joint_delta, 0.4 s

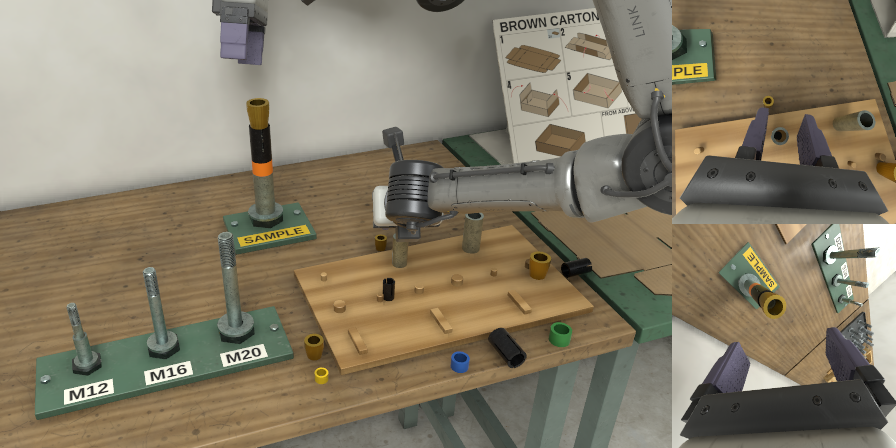R joints 31 10 -41 91 49 -94 31, 480 -1 301, -8 41 -91, -25 87 41, 94. L joints -33 0 -11 101 45 -49 97, 196 46 98, 31 -68 -67, -91 -41 0, 38. Torso joints 653. Base. Camera -68 915 672, 33 -77 -55, -92 -39 -1

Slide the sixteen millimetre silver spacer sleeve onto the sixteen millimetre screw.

L526499494418538543450500 B500500500
